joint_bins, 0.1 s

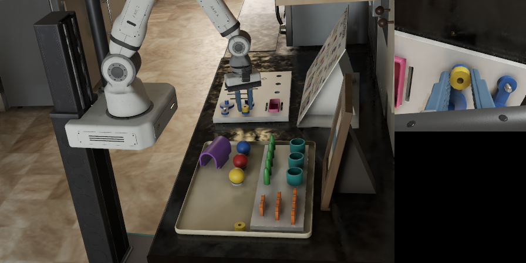R joints -9 22 130 0 28 72, 449 59 46, 0 0 -100, -90 -44 0, 25. Torso joints 563. Base. Camera 871 -1664 939, -29 83 -48, 96 27 -11

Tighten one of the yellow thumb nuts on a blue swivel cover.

128 128 128 128 128 169 0 128 128 128 128
